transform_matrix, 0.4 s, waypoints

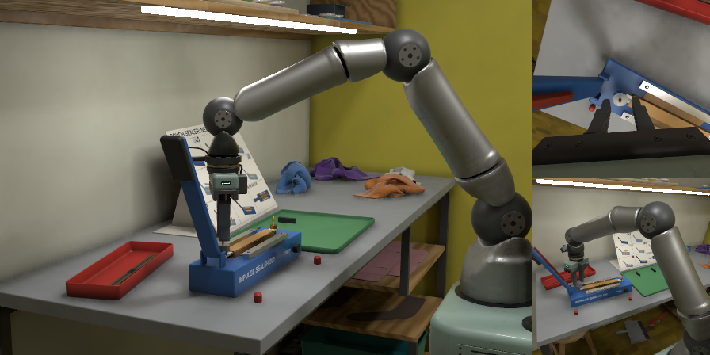R 525 268 115, 0 0 -100, 55 -84 0, 33. Camera -116 1472 452, 41 -90 -17, -91 -42 1
matrix: 0.838 0.545 0.002 0.525 0.545 -0.838 0.001 0.268 0.002 0.001 -1.000 0.115; gripper: 0.033

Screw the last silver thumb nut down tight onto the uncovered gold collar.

matrix: 0.492 0.870 0.002 0.573 0.870 -0.492 0.003 0.130 0.003 0.000 -1.000 0.114
